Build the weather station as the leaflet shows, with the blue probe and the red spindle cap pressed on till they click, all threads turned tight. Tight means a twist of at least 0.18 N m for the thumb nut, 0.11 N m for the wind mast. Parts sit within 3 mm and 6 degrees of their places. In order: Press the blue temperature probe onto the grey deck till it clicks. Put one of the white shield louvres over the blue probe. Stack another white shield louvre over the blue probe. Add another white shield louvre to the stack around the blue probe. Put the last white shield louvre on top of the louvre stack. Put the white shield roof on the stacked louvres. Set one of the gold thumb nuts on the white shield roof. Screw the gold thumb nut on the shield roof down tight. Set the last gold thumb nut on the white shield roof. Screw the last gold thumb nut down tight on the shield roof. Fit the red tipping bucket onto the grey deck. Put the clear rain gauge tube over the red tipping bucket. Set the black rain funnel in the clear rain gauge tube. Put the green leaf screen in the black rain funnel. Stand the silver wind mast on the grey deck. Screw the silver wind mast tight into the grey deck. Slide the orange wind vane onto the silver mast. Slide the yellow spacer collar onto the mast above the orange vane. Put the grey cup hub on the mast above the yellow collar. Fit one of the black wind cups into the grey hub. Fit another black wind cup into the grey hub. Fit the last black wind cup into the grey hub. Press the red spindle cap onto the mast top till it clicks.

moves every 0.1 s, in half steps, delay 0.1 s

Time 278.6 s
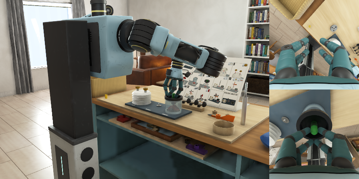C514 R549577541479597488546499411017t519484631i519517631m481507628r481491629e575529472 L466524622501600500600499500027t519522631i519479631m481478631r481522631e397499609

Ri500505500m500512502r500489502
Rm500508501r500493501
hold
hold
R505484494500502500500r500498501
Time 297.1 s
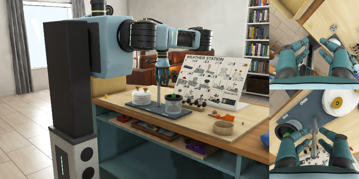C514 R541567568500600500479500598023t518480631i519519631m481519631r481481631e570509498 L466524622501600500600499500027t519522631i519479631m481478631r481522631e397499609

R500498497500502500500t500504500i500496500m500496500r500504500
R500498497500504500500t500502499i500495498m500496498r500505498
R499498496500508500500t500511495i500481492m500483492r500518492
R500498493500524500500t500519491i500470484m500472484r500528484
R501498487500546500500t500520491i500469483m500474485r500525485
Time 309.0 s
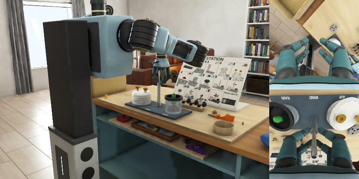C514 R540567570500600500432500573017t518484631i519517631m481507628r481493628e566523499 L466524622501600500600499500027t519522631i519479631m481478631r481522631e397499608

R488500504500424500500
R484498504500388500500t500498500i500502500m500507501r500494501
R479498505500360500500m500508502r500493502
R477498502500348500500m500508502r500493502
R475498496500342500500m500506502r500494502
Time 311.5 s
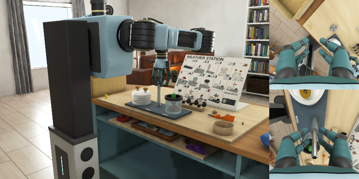C514 R540567564500600500566500575026t518478631i519521631m481521631r481479631e572510495 L466524622501600500600499500027t519522631i519479631m481478631r481522631e397499608

R505498521500348500500
R502498516500388500500
hold
hold
hold
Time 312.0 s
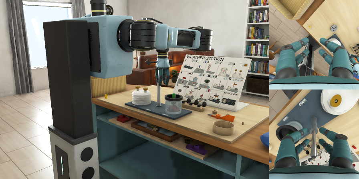C514 R541567568500600500483500599026t518478631i519521631m481521631r481479631e571509497 L466524622501600500600499500027t519522631i519479631m481478631r481522631e397499608

hold
hold
Rt500505500i500495500m500495500r500505500
hold
Rt500505500m500495500r500505500
R499500496500502500500t500501500i500499500m500499500r500501500
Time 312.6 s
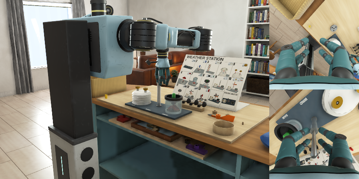C514 R541567568500600500480500598020t518482631i519518631m481518631r481482631e571509498 L466524622501600500600499500027t519522631i519479631m481478631r481522631e397499608

R499500496500504500500t500510496i500485494m500485494r500515494
R499500496500508500500t500519491i500472486m500473486r500527486
R500498493500524500500t500521489i500469482m500472483r500528483
R499498488500546500500t500518491i500472485m500483490r500517490
R500498483500582500500t500518492i500473486m500484491r500516491
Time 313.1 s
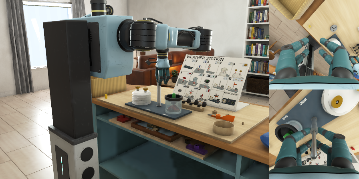C514 R541567568500600500484500599013t518485630i519515630m481505626r481495626e571509497 L466524622500600500600500500027t519522631i519479631m481478631r481522631e397499608

R496498478500616500500t501517493i500474487m500485492r500515492
R493498476500640500500t501516493
R487498475500652500500i500475488m500486493r500514493
R484498477500656500500t500515494i500476488m500487493r500513493
R479498481500658500500i500476489m500487494r500513494
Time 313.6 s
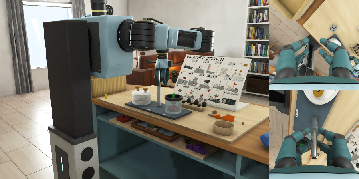C514 R540567565500600500554500584014t519485630i519515630m481506627r481495627e572510495 L466524622500600500600500500027t519522631i519479631m481478631r481522631e397499608

R477498485500658500500t500514494i500477489m500488494r500512494
R476498490500658500500e495520503
R475498496500658500500t500513495i500478490m500489494r500511494
R474498501500658500500i500479491m500490495r500510495
R475498506502658499500
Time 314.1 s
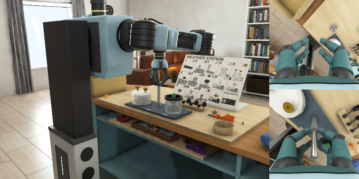C514 R536567563500600500600500493014t518485630i519515630m481506627r481495627e572513495 L466524622501600500600499500027t519522631i519479631m481478631r481522631e397499608

R478498511502658499500t500512495i500480491m500491495r500509495
R482498516502658499500t500512496m500491496r500509496
R486498518500658500500i500481492m500492496r500508496
R492498520500658500500
R498498521500658500500t500511496i500482492m500493496r500507496
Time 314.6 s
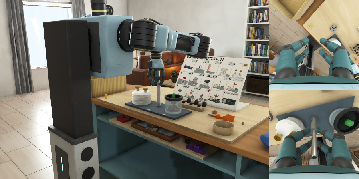C514 R532567565500600500543500409014t518485631i519515631m481506627r481494627e569516498 L466524622500600500600500500027t519522631i519479631m481478631r481522631e397499608

R502498520500658500500i500483493m500494497r500506497
R507498520502658499500t500510497i500484494m500495498r500505498
R513498518502658499500
R516498516502658499500i500485494
R520500510500658500500t501509496i500486494m500496498r500504498
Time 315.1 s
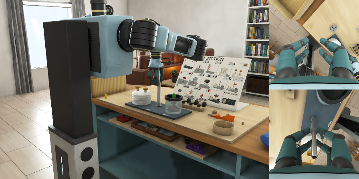C514 R533567570500600500441500419014t518485631i519515631m481506628r481494628e566518501 L466524622500600500600500500027t519522631i519479631m481478631r481522631e397499608

R522500506500658500500t501508497i500487495m500498499r500502499
R523500501500658500500t500507498i500489496m500499500r500501500
R524500495500658500500
R525500490500658500500i500488495m500498499r500502499
R521500485500652500500i500489496m500498499r500502499
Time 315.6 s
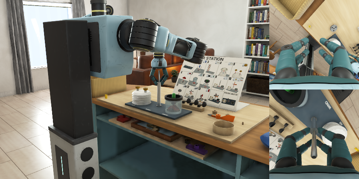C514 R537567572500600500401500512015t518484631i519515631m481507628r481493628e566521501 L466524622501600500600499500027t519522631i519479631m481478631r481522631e397499608

R515500487500612500500t501506497i500490496m500499499r500501499
R507500490500566500500t501506498i500491497m500501500r500499500
Rt501505498
Rt500508498i500487495m500497499r500503499
Rt500509497i500485494m500494498r500506498
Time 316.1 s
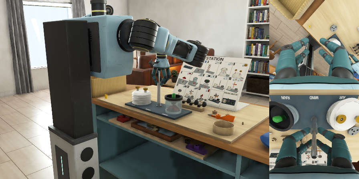C514 R540567570500600500432500573015t519484631i519516631m481508628r481492628e566523499 L466524622501600500600499500027t519522631i519479631m481478631r481522631e397499608

Rt500510496i500484493m500494497r500506497
Rt500507497i500488495m500496498r500504498
R500498497500498500500t500502500i500496499m500499500r500501500
R499498498500494500500t500499500i500501500m500502500r500498500
R497498500500480500500t500497500i500503500m500504500r500496500
R496500501500462500500t500495500i500505500m500506500r500494500
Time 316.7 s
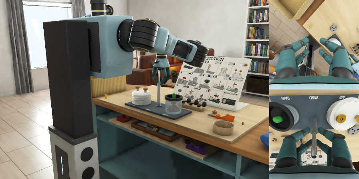C514 R540567570500600500431500573018t518483631i519517631m481508628r481492628e566523499 L466524622501600500600499500027t519522631i519479631m481478631r481522631e397499608

R490498503500424500500t500495500i500506500m500509502r500490502
R485498506502388499500t500497500i500503500m500509502r500490502
R479498505502360499500m500508502r500492502
R477500502500348500500
R475498496500342500500m500503501r500497501
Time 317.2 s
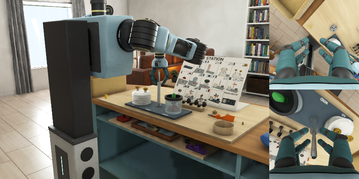C514 R537567572500600500402500519027t518478631i519522631m481519630r481481630e566521501 L466524622500600500600500500027t519522631i519479631m481478631r481522631e397499608

R474498491500340500500m500502501
R477498485501340502500
R479498481500340500500
R484500477500342500500
R490500475500342500500
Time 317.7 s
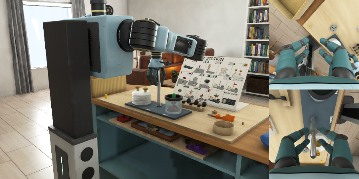C514 R533567570500600500436500423027t518478631i519522631m481521631r481479631e566518501 L466524622501600500600499500027t519522631i519479631m481478631r481522631e397499609

R495498472500342500500
R499498471500340500500
R503498473500340500500
R509500474498340501500
R513500476498340501500
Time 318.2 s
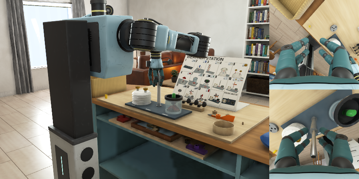C514 R532567565501600500538500407027t518478631i519522631m481521631r481479631e569515499 L466524622501600500600499500027t519522631i519479631m481478631r481522631e397499609

R518500480500342500500
R521498485500342500500
R523498488500340500500
R525498494500340500500
R524498500500340500500
